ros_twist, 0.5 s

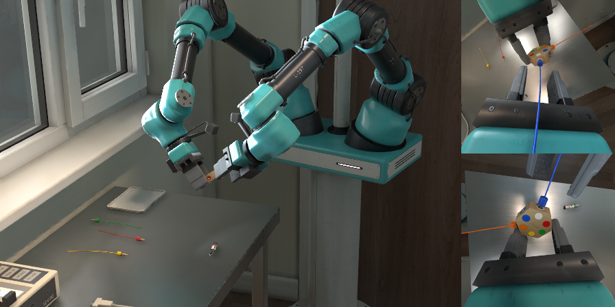R 712 -7 897, -1 64 -77, 87 38 31, 45. L 708 66 936, 1 -76 -64, -87 31 -39, 38. Camera 2128 1088 1611, -77 -55 -34, -57 82 -2

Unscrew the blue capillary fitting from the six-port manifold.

right_twist: {linear: {x: 0.000, y: 0.000, z: 0.000}, angular: {x: 0.00, y: 0.00, z: 0.00}}
right_gripper: {position: 0.035}
left_twist: {linear: {x: -0.003, y: -0.007, z: -0.003}, angular: {x: 0.00, y: 0.00, z: 0.00}}
left_gripper: {position: 0.038}
